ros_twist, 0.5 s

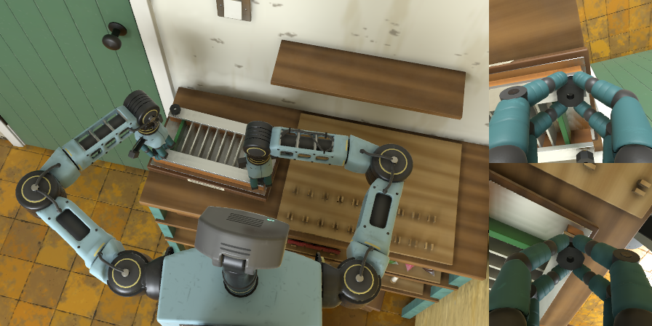R 397 -20 88, 1 0 -100, -98 -22 -1, 3, tips 19 -9 130, 19 10 130, -19 10 129, -19 -9 130. L 469 265 89, -1 0 -100, 43 90 0, 5, tips 19 10 130, 19 -11 130, -19 -11 130, -19 11 130. Base. Camera -185 -47 1409, 43 5 -90, 5 -100 -3

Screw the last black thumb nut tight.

right_twist: {linear: {x: 0.001, y: 0.000, z: 0.001}, angular: {x: 0.02, y: -0.01, z: -2.26}}
right_gripper: {position: 0.000}
right_thumb: {thumb_x: -0.002, thumb_y: -0.005, thumb_z: 0.002}
right_index: {index_x: 0.000, index_y: 0.006, index_z: 0.003}
right_middle: {middle_x: 0.000, middle_y: 0.006, middle_z: 0.004}
right_ring: {ring_x: 0.000, ring_y: -0.004, ring_z: 0.003}
left_twist: {linear: {x: 0.000, y: -0.001, z: 0.000}, angular: {x: -0.01, y: 0.00, z: -2.26}}
left_gripper: {position: 0.000}
left_thumb: {thumb_x: 0.000, thumb_y: -0.004, thumb_z: -0.001}
left_index: {index_x: 0.000, index_y: 0.008, index_z: -0.002}
left_middle: {middle_x: 0.000, middle_y: 0.004, middle_z: -0.003}
left_ring: {ring_x: 0.000, ring_y: -0.005, ring_z: -0.004}
cmd_vel: {linear: {x: 0.000, y: 0.000}, angular: {z: 0.000}}
